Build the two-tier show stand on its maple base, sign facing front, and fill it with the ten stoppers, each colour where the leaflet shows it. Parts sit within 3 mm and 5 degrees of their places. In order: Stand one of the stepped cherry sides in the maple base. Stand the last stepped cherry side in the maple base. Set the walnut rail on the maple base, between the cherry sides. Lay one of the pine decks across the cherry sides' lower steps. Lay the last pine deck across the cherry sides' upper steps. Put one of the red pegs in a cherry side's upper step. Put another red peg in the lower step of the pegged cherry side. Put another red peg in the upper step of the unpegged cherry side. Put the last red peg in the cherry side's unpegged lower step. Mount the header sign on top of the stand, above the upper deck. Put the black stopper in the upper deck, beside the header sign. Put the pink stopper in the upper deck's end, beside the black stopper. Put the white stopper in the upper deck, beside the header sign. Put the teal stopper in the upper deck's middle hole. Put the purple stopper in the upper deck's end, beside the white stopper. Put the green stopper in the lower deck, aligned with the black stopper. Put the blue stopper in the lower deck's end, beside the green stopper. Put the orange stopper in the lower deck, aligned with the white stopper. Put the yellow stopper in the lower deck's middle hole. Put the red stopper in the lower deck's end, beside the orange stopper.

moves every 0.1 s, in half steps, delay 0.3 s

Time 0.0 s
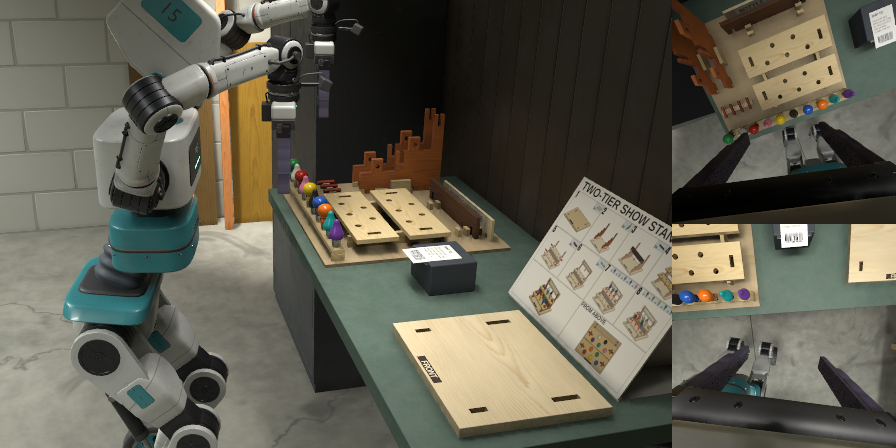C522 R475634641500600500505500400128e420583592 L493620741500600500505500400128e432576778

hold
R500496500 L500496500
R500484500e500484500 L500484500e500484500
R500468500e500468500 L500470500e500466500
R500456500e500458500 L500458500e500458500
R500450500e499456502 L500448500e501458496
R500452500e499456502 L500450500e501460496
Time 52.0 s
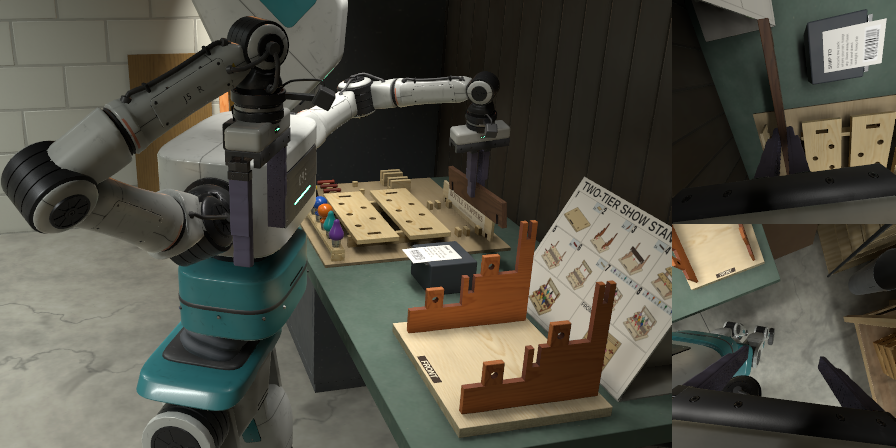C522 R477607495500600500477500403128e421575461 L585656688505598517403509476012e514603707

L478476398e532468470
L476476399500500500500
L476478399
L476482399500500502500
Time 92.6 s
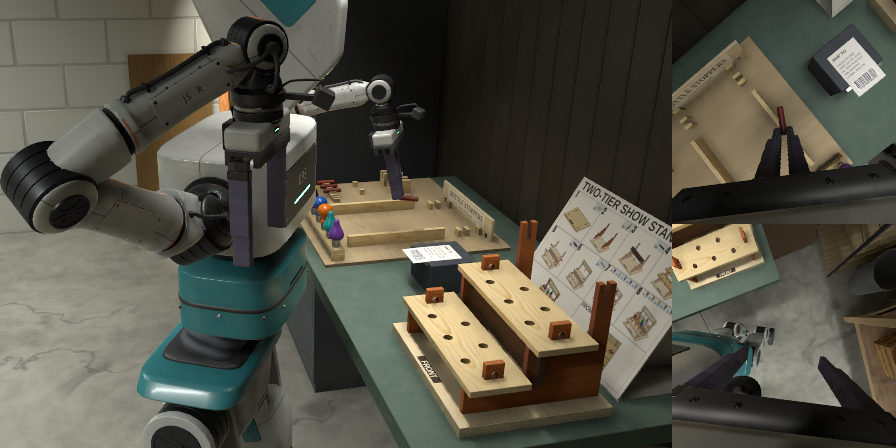C522 R477607495500600500477500403128e421575460 L541663702519598496473502404011e455616714

L539484403498520499500e587490502
L536484401500520498500
L536486401500520498500
L536486399498520500500
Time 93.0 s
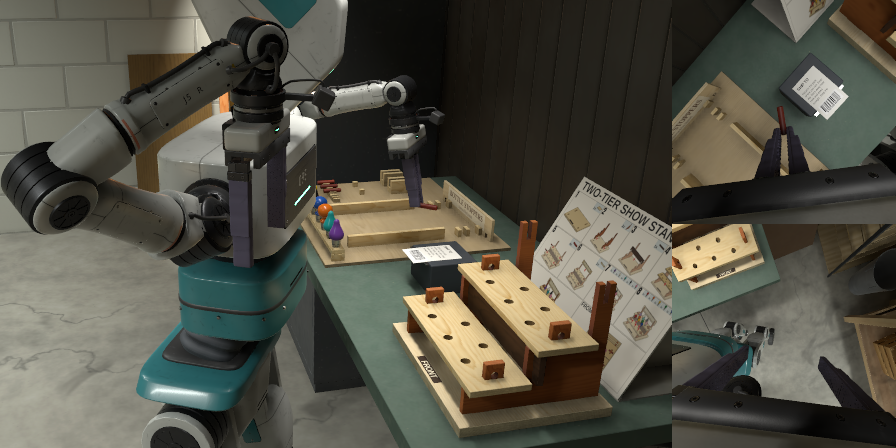C522 R477607495500600500477500403128e421575461 L551659677519598493457502410011e473614717

L534484400498520500500
L534484400500518498500
L534484400500518498500
L532484400500520498500
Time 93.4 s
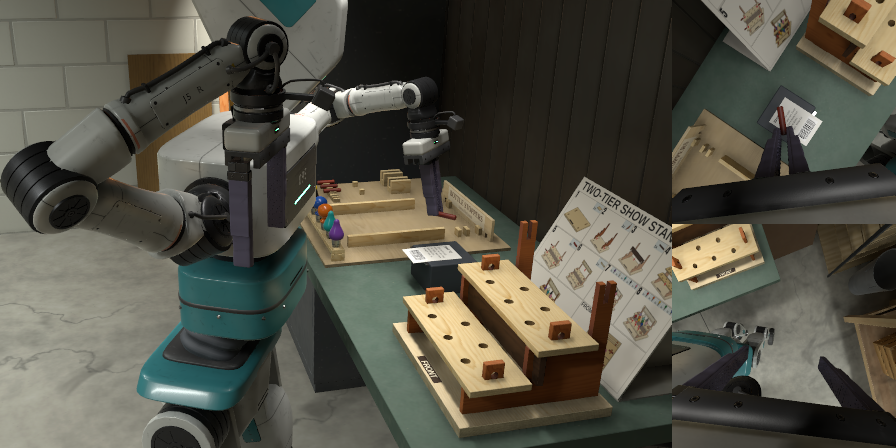C522 R477607495500600500477500403128e421575460 L558657658518598491445502417011e495612715

L532484400498520499500e587482442
L531484398498520499500e581476436
L529484399500518498500
L529486399500518498500
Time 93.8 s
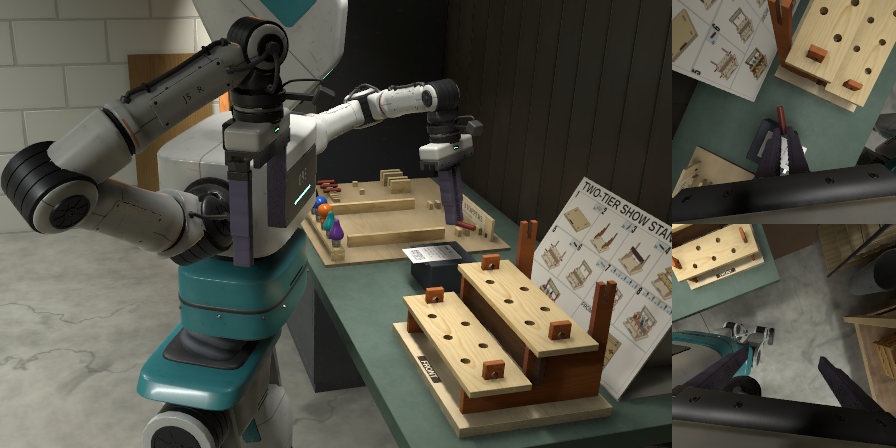C522 R477607495500600500477500403128e421575460 L566653635517598489433503426011e518609705

L529490399498520499500
L529496399498520499500
L529502397500520498500
L527508397500520498500e543492412
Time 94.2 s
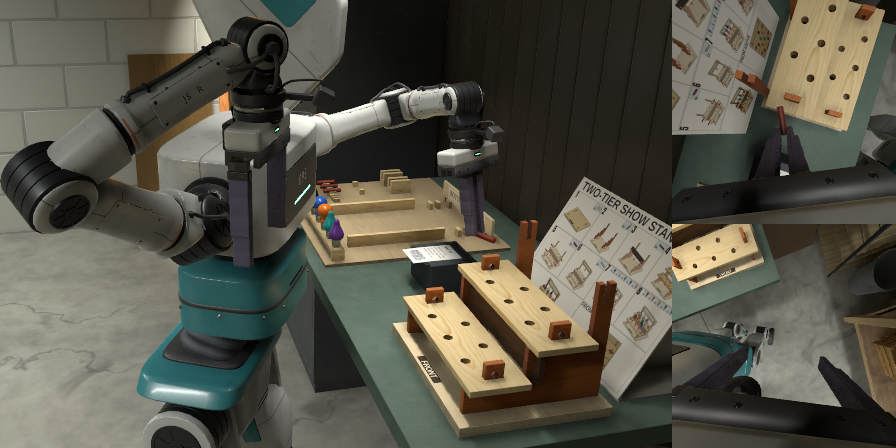C522 R477607495500600500477500403128e421575460 L573649610515598486422503438011e536605689

L528512399500518498500e534492416
L528512399500518498500
L528514399498520499500
L528518399498520499500
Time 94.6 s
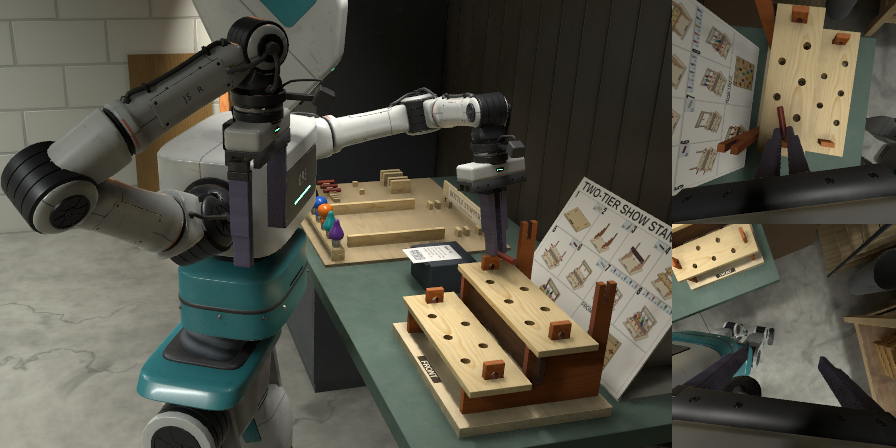C522 R477607495500600500477500403128e421575461 L579650587512598484413503451011e548603669

L529520399499518496500
L528520399499518496500
L524520412498518499500
L521522433498514499500
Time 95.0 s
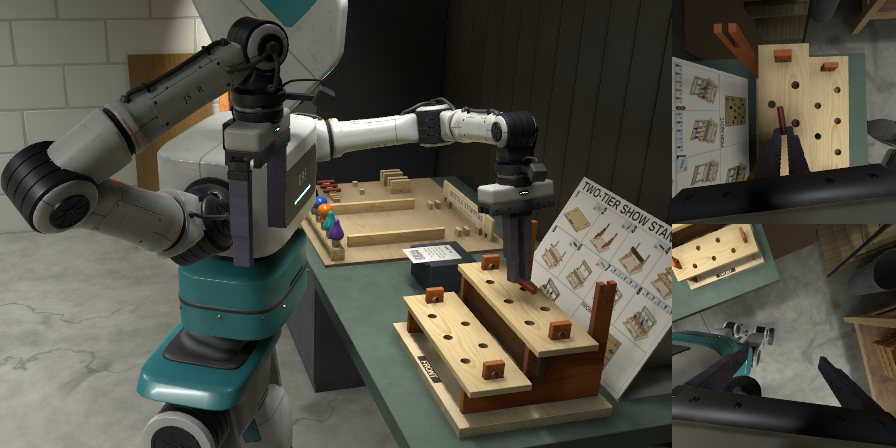C522 R477607495500600499477500403128e421575461 L585654564509598482407502464011e554603648

L515518459499508496500
L507510484
hold
hold
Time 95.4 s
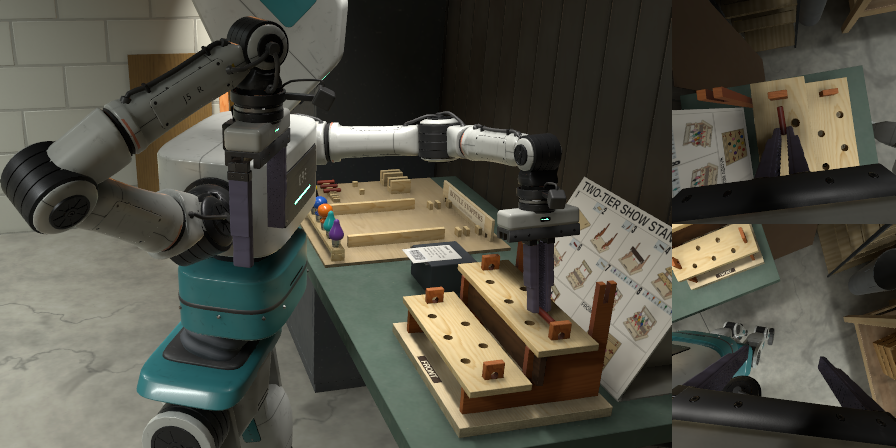C522 R477607495500600499477500403128e421575461 L590658546508598481403503475011e553605627

hold
hold
L501502498499500504500
L503506493498502509500
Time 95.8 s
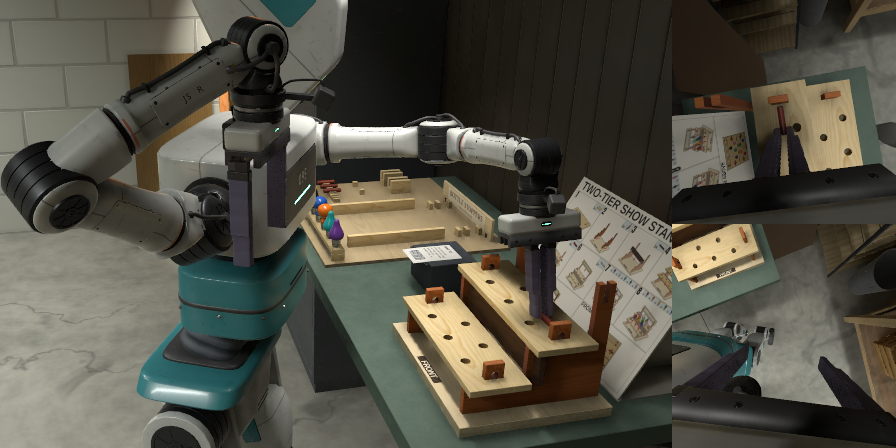C522 R477607495500600500477500403128e421575460 L591659545509598481403504476011e553606625

L502506491
L502502491
L502500489
L504500489
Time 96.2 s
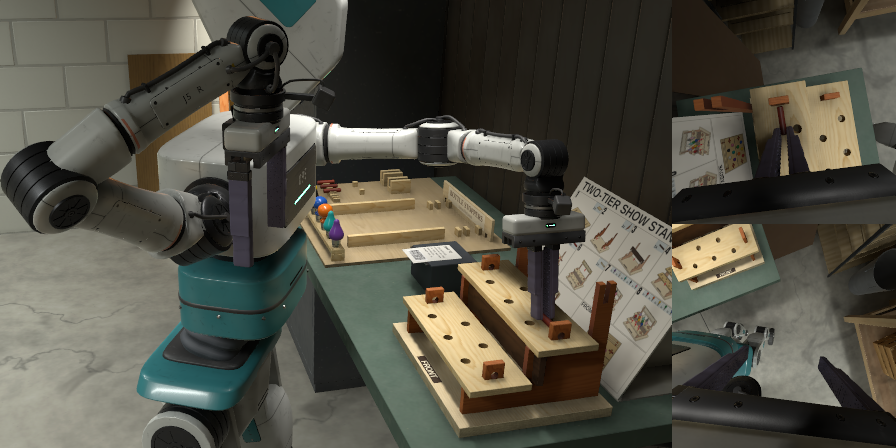C522 R477607495500600500477500403128e421575460 L591660544505598480403500476011e553606624

L504500489
L502500489
L501500494
hold
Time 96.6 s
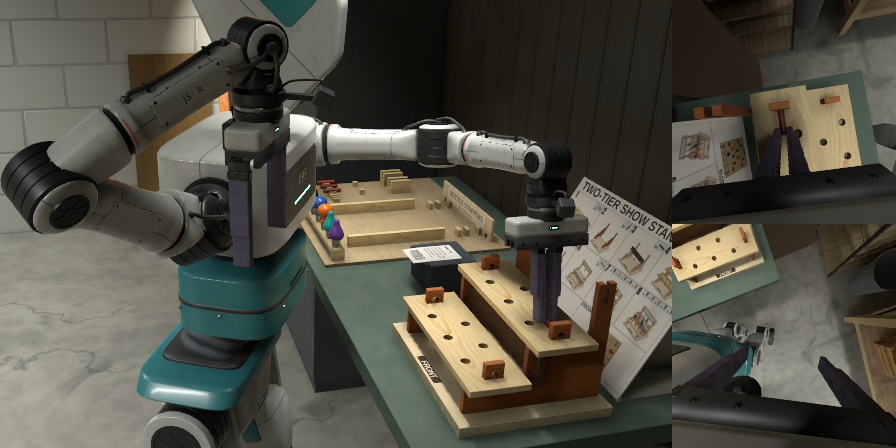C522 R477607495500600500477500403128e421575460 L591660542505598480403500477011e552606621

hold
L504500489
L505500478
L505500478
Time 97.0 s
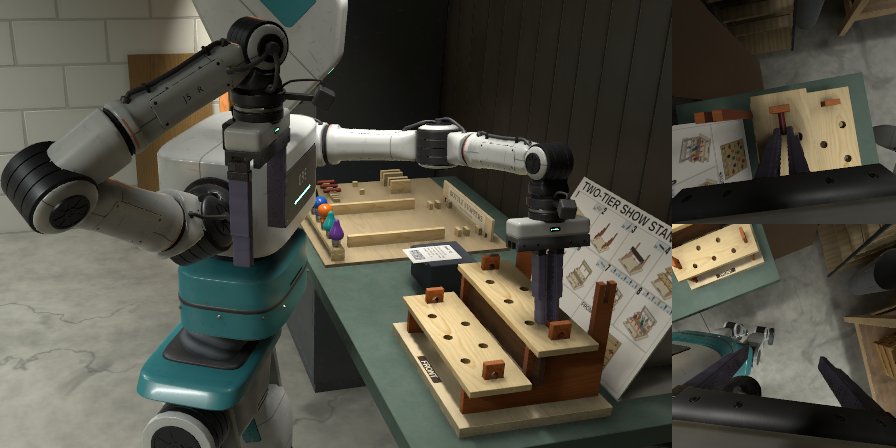C522 R477607495500600500477500403128e421575460 L592660541505598480403500477011e552606619

L504500483
L504500489
L503498493
hold
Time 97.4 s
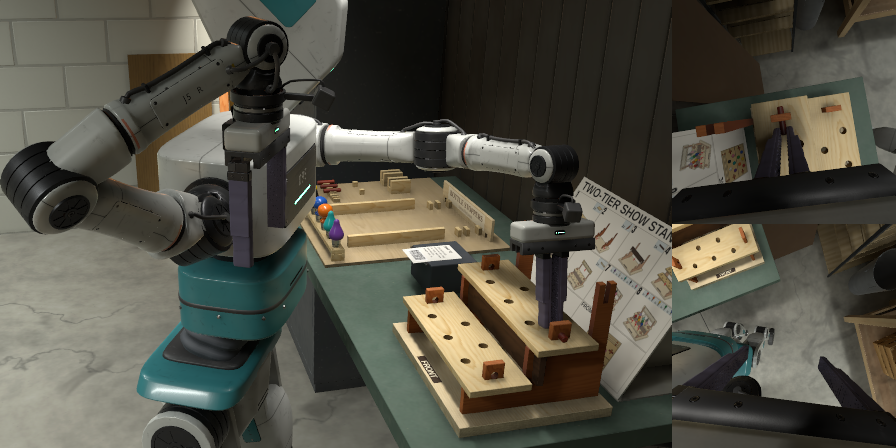C522 R477607495500600500477500403128e421575460 L593660537505598480403500477011e550606614

hold
hold
L500500500500500500515
hold
hold
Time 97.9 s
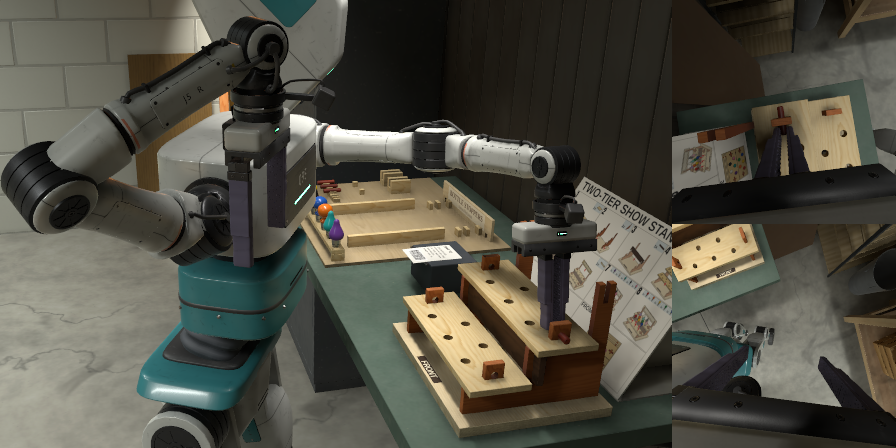C522 R477607495500600500477500403128e421575460 L593659536505598480403500477011e550606612

hold
hold
hold
L498488511500498500500e504488516
L494468528500496500500
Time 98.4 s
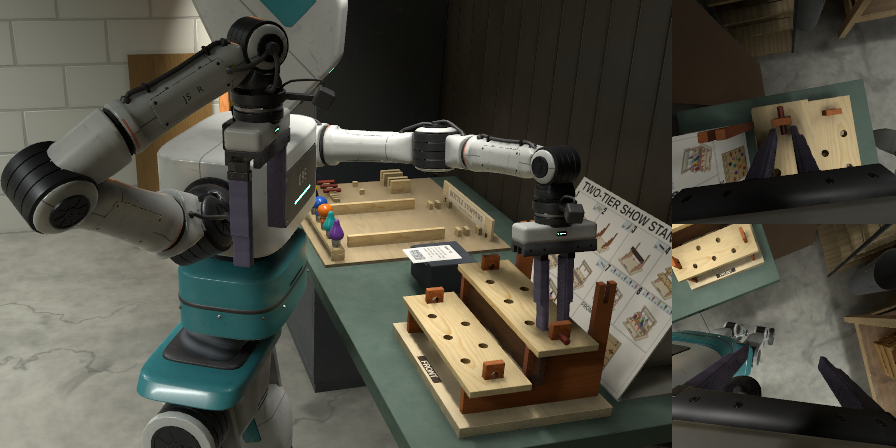C522 R477607495500600500477500403128e421575460 L593659536505598480403500477026e550606612

L488462552500492500500
L478472579500486502500
L474484599500484502500
L473492605500482502500e509500617
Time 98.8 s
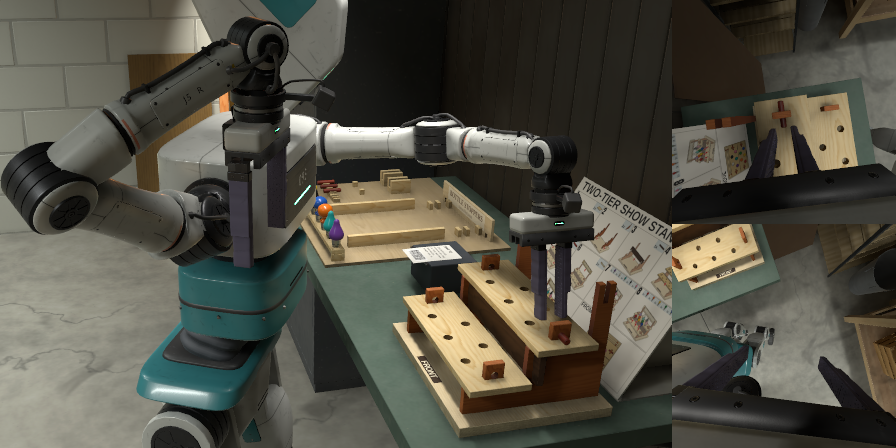C522 R477607495500600500477500403128e421575460 L592655540506598480403501474026e551603616

L471494603500482502500e500500611
L471492603500482502500e490502607
L471494603500482502500e484502598
L471494603500482502500e476502598
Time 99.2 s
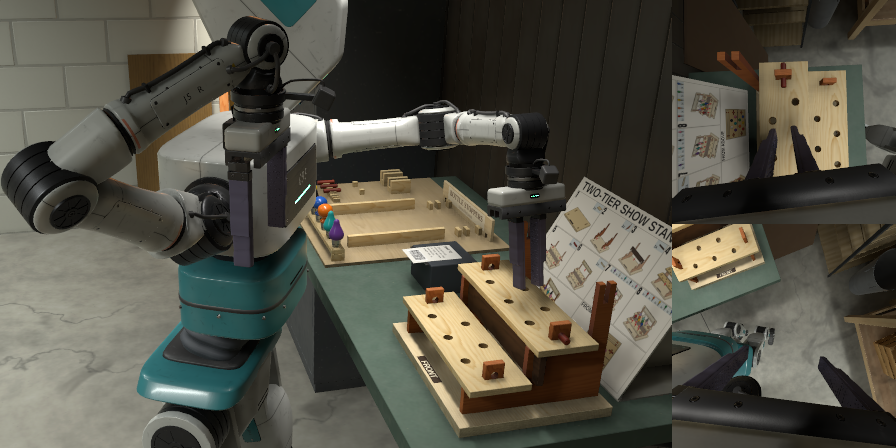C522 R477607495500600500477500403128e421575460 L586652561509598480408501462026e554603640

L471496603501482504500e469504596
L471498603503482503500e464506591
L471502603502482501500e456506591
L471510603500480502500
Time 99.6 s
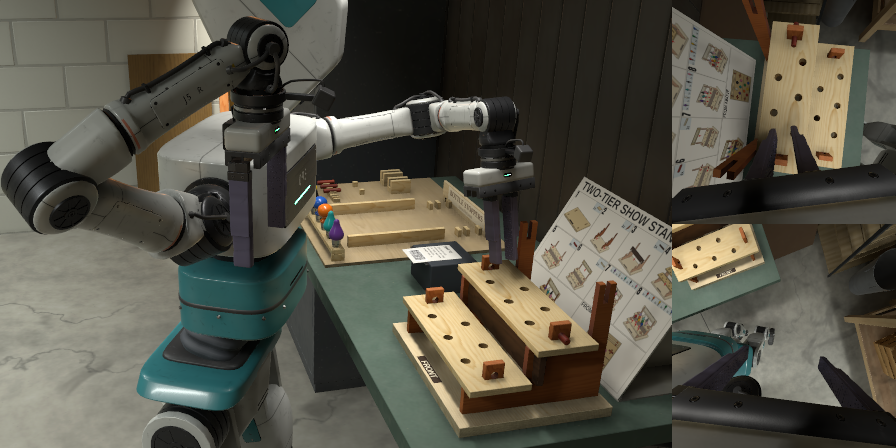C522 R477607495500600500477500403128e421575460 L580650584512597481414500449026e550603663

L471514603500480502500
L471516603502482501500
L471516601502482501500
L469516602500482502500
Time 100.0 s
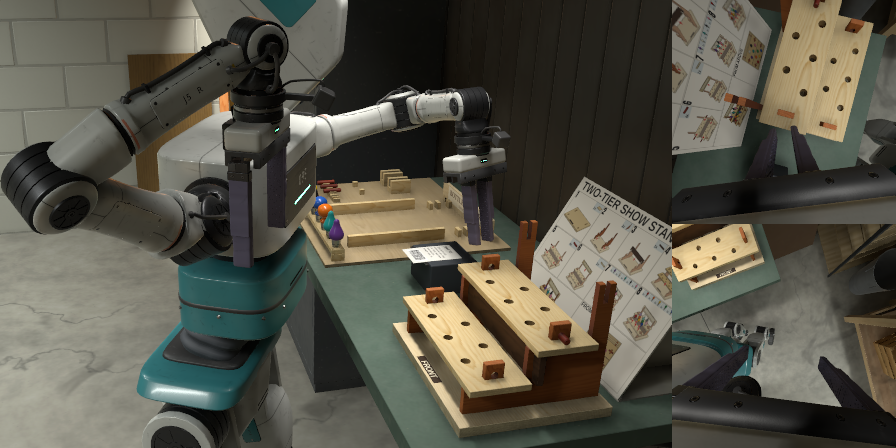C522 R477607495500600500477500403128e421575460 L573651607514597483422500437026e540605684

L469516602500482502500
L468516600500482502500
L468516600502482501500
L466516600502482501500
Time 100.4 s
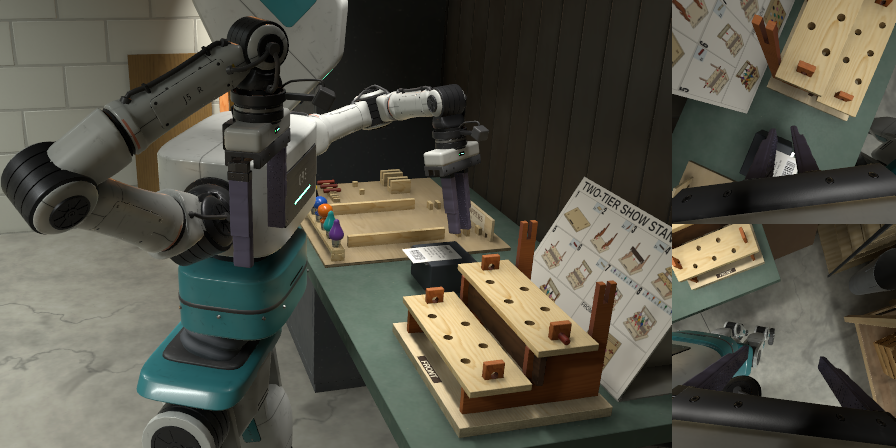C522 R477607495500600500477500403128e421575460 L566655630516598485432500427026e524609701

L466514600500482502500
L466516599500482502500
L466516599502482501500e401510517
Re498502500 L466516599502482501500e403514508
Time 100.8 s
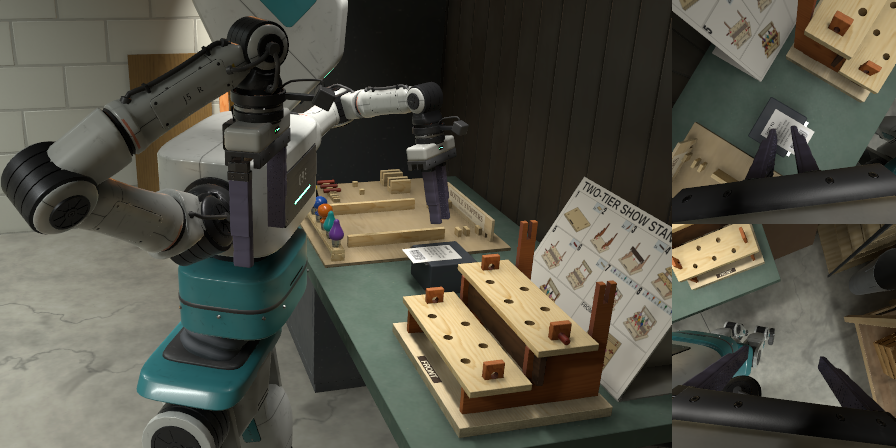C522 R477607495500600500477500403128e421575460 L560658649518598487441500419026e501611713

L464514599500482500500e407512497
L464516599500482500500
L462516599502480501500
L461516597502480501500
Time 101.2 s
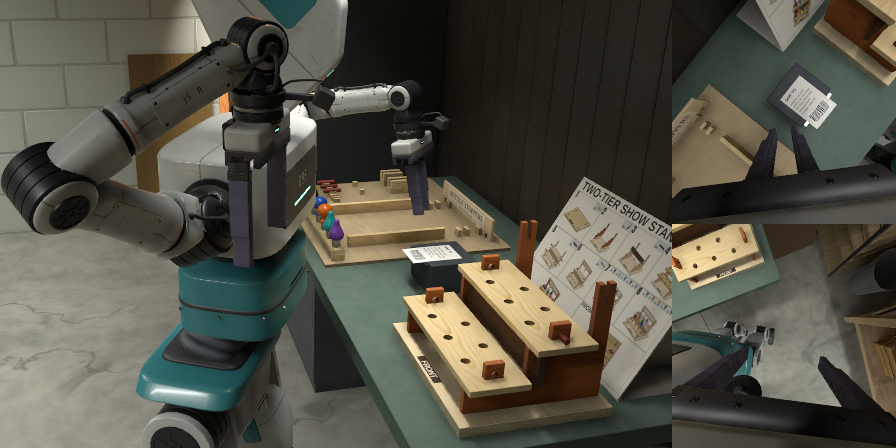C522 R477607495500600500477500403128e421576461 L551661674519598490455499411026e478613717

L459516598502482500500e434512483
L457516598502482500500
L457516596500482500500
L457514595500482502500
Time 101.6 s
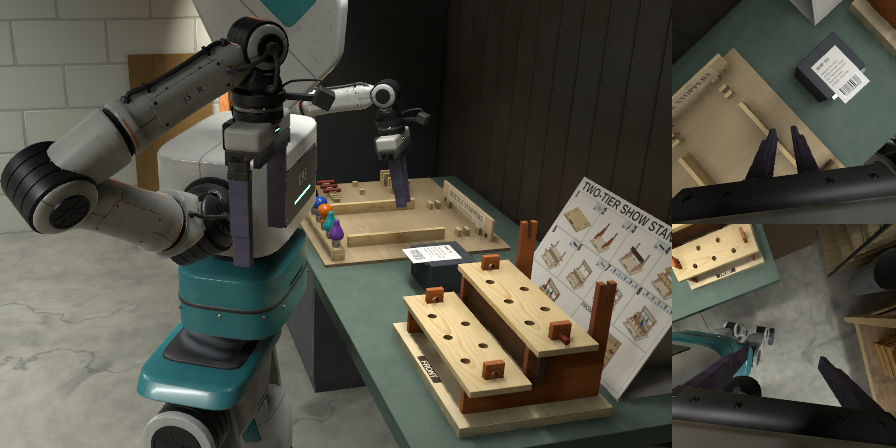C522 R477607495500600500477500403128e421575460 L542665696520598493468499405026e459614715

L457514595502480501500
L455516595502480500500e472510486
L453516595502482500500
L452516593502482500500
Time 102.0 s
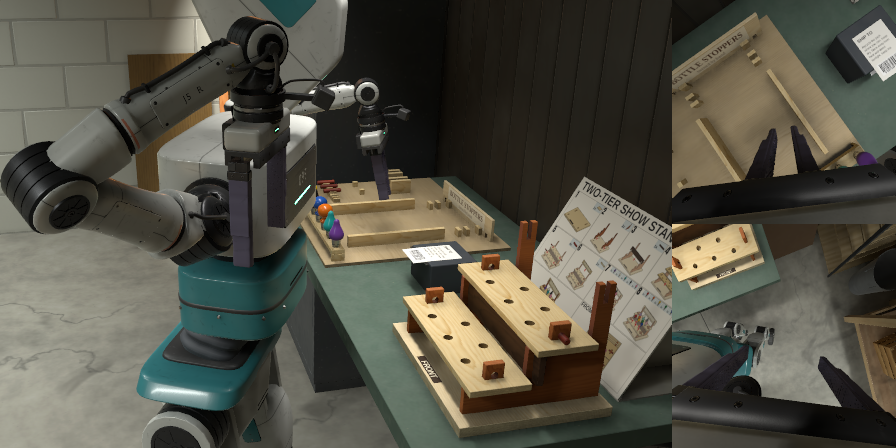C522 R477607495500600500477500403128e421575461 L533668717520598495482499402026e447616711

L450516594502482501500
L450514592502482501500
L450516592500482500500
L448516592500480500500
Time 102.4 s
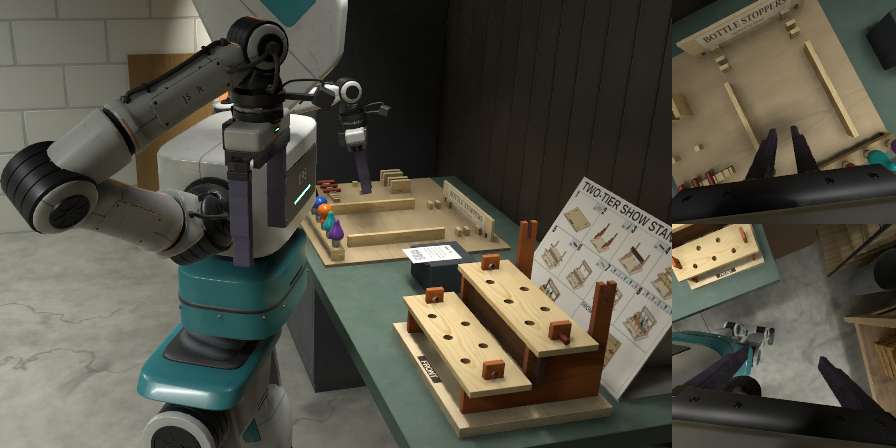C522 R477607495500600500477500403128e421575460 L522672739521598498496499400026e441617708

L445516591502480501500e509508504
L445514589502482501500
L445514587502482500500
L445516587502482500500
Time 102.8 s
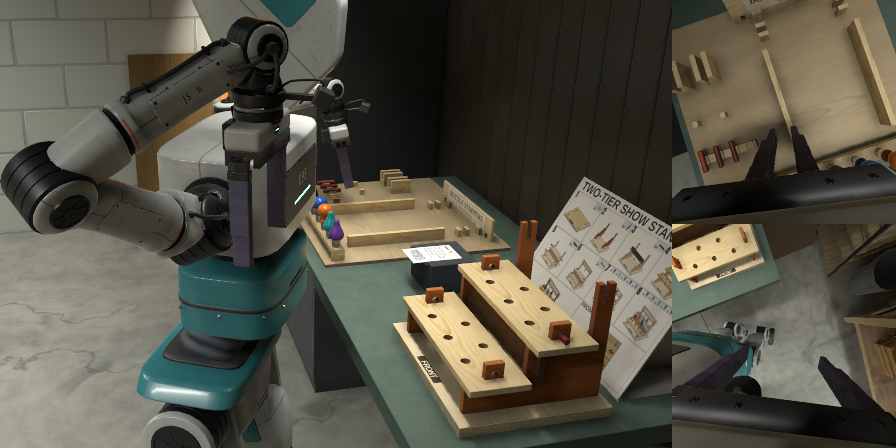C522 R477607495500600500477500403128e421575460 L511675757521598500508498400026e441617708

L451520579502484501500
L465524562502488501500
L480520538502492501500
L493508516
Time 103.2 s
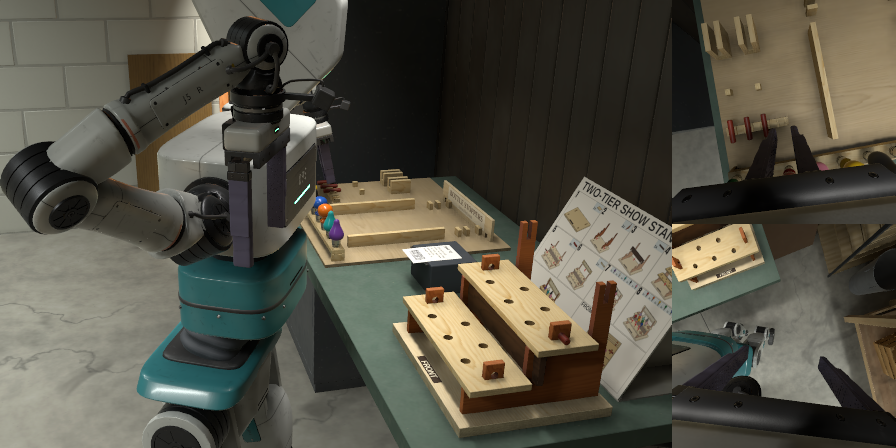C522 R477607495500600500477500403128e421575460 L497679778521598503523498403026e445618710

L499500504
L500500500502500500500
L500500500
hold
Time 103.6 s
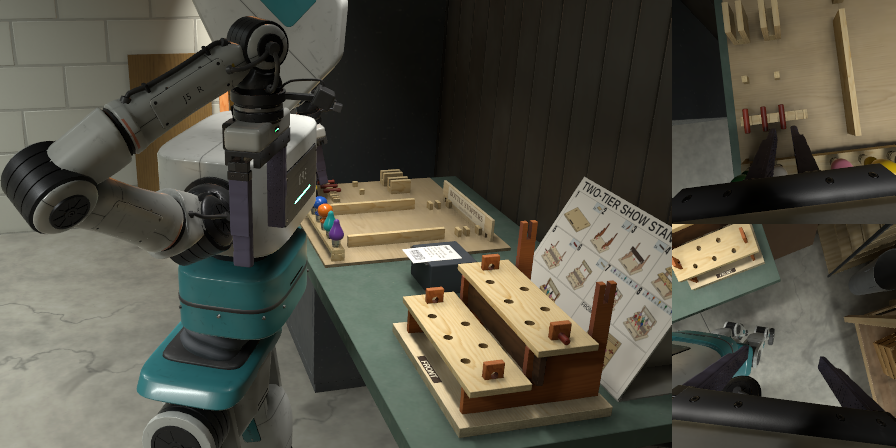C522 R477607495500600500477500403128e421575460 L493683785520598505528499404026e451618712

L502506501
L504520501500504502500
L506532501
L509536502
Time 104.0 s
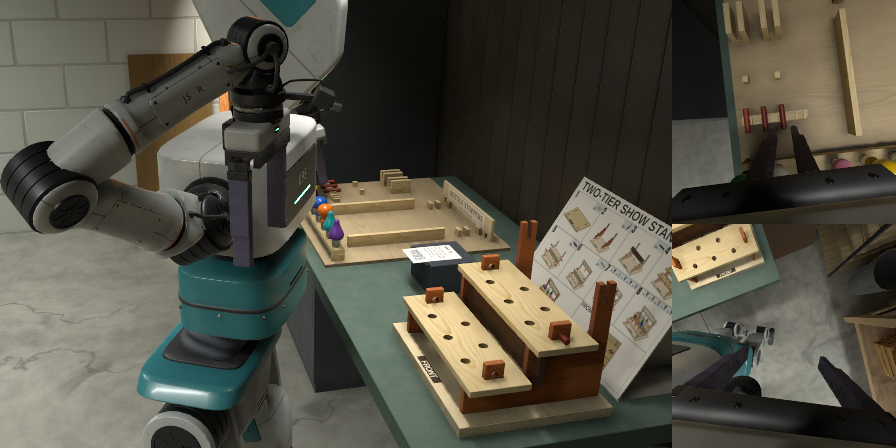C522 R477607495500600500477500403128e421575460 L493683785520598506528500404026e450619712

L507526503500502500500
L504512499
L500502500500500500500
hold
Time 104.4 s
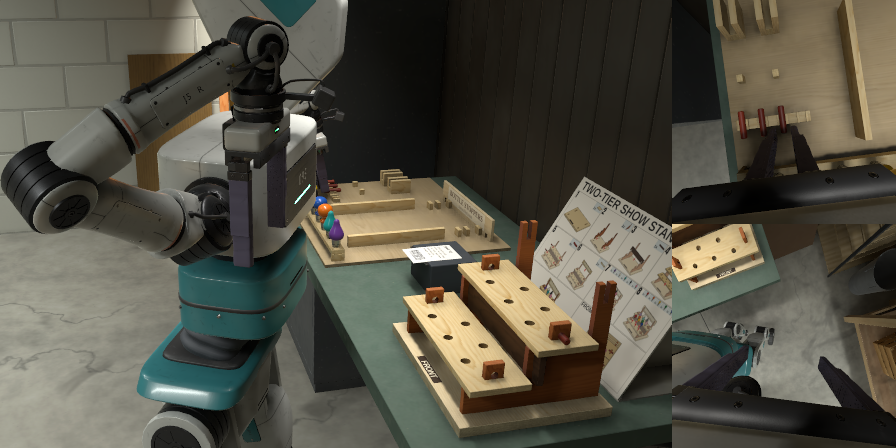C522 R477607495500600500477500403128e421575460 L494689786519598505526500403026e452621712

hold
L502500500500500500474
hold
L500500500
hold
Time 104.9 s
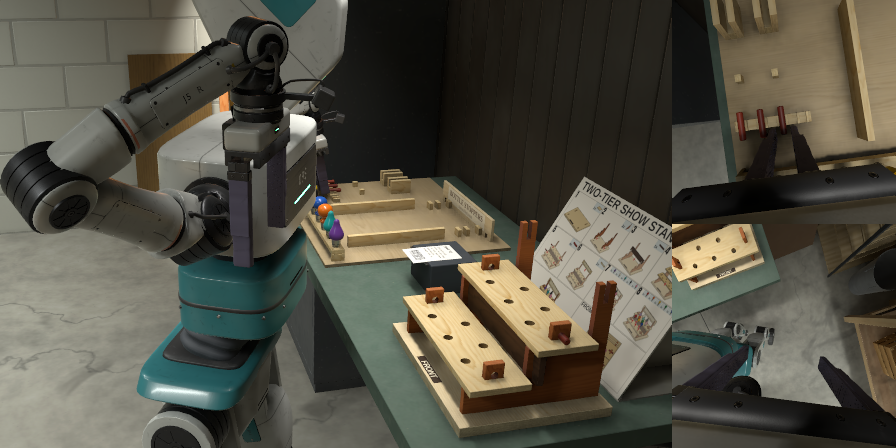C522 R477607495500600500477500403128e421575460 L494690786519598505526500403026e453622713

hold
hold
L500484500
L501456498
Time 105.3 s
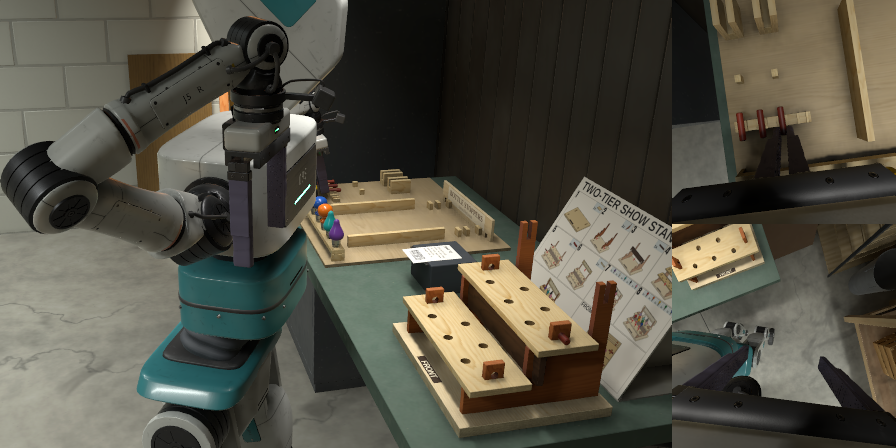C522 R477607495500600500477500403128e421575460 L495690786519598505526500403011e453622713

L512438483500504500500
L532436462500508500500
L548450441500512500500
L558472425498516500500
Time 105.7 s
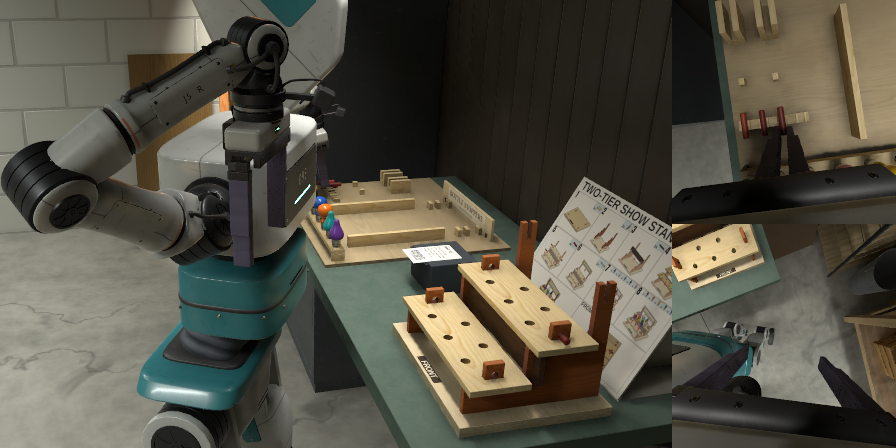C522 R477607495500600500477500403128e421575460 L495684785519598505525500403011e452620713

L562486415498518500500
L563488411498518499500
L561488410498518499500
L558490408498518499500
